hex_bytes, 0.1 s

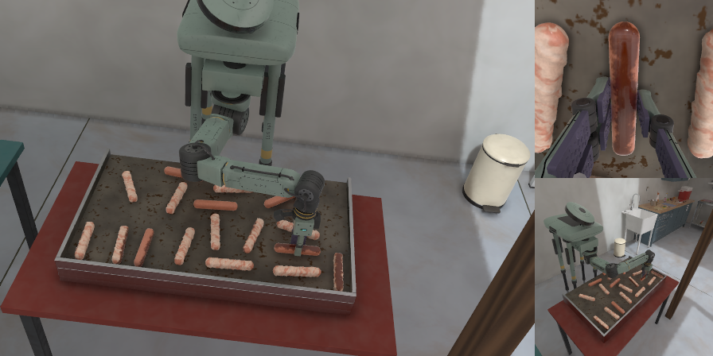R 202 1257 1073, 0 100 0, -4 0 -100, 25. Base. Camera 1284, 6 68 73, 100 -9 0

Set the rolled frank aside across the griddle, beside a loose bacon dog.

800800800800800800D10800800800
